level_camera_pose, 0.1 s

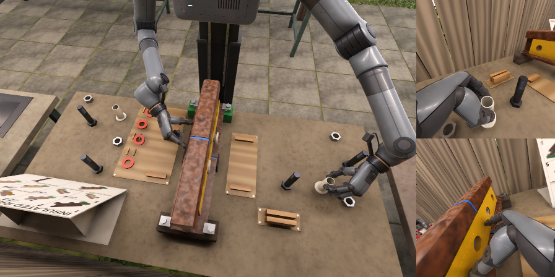R -72 682 419, 86 50 -10, -18 11 -98, 67, tips 17 -10 123, 29 103 125, 6 44 75, -13 40 67. L 420 707 242, -52 83 19, 35 1 94, 24, tips 16 -23 123, 25 -63 125, 6 -64 124, -13 -40 61. Base. Camera 795, 0 86 51, 100 0 0
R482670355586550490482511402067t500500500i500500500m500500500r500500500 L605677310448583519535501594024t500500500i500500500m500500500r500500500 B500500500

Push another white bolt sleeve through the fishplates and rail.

R484670354586550493485511402066t499500500i500497501m500500499r500499500 L605675310448583519535501594009t502486497i499509498m500505498r500499497
